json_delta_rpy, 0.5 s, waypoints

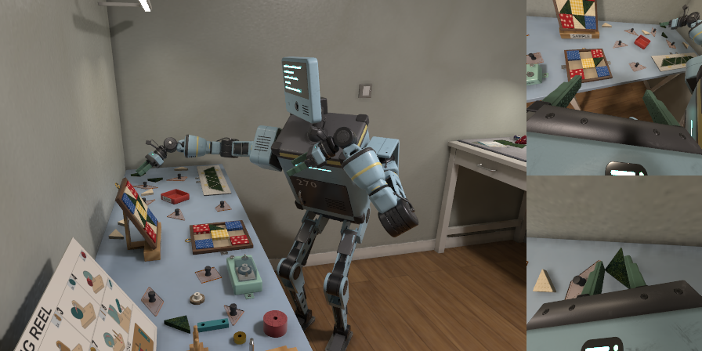R 324 -886 57, 75 -34 -56, -41 -91 0, 36. L 391 18 249, 27 -80 -54, -94 -34 3, 110. Base. Camera 1535 602 637, -81 -50 -31, -53 85 0

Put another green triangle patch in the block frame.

{"right": {"position": {"x": 72.4, "y": 186.5, "z": 11.3}, "rotation": {"roll": 0.4, "pitch": -0.4, "yaw": 7.0}, "grip": 0.28}, "base": {"forward": 0.1, "left": 0.1, "turn_left": 0.0}}
